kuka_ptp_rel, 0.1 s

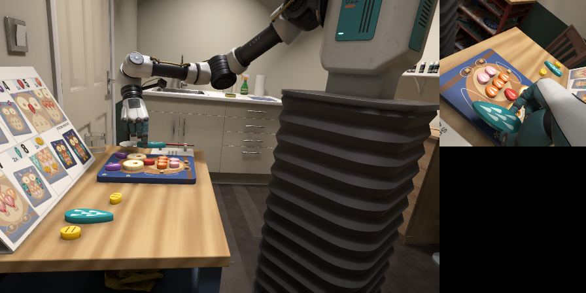R joints 10 52 79 89 -91 -74, 358 -463 65, -13 5 -99, 35 94 1, 17, tips 15 24 124, 15 67 125, 6 45 63, -10 43 56, -22 42 51. Torso joints 454. Base. Camera 705 277 305, -64 -71 -28, -76 64 9

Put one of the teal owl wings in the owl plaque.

PTP_REL {A1 0.16, A2 0.05, A3 -0.71, A4 0.16, A5 -0.10, A6 -0.62}
GRIP(1.6)
SET_base({forward 12.4, left 23.6, turn_left -2.59})
